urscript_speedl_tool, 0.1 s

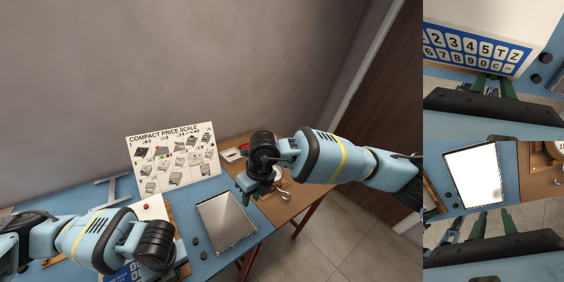R 128 416 286, 0 100 1, 88 0 48, 33. L -121 570 140, 1 100 -1, 88 0 48, 28. Base. Camera 601, 0 55 84, 100 0 0

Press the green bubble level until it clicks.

speedl(in_tool([0.000, 0.000, 0.000, 0.00, 0.00, 0.00]), a=5) # right
rq_move(179) # right
speedl(in_tool([-0.002, -0.001, -0.041, 0.00, 0.00, 0.00]), a=5) # left
rq_move(189) # left
set_base([0.000, 0.000, 0.00])
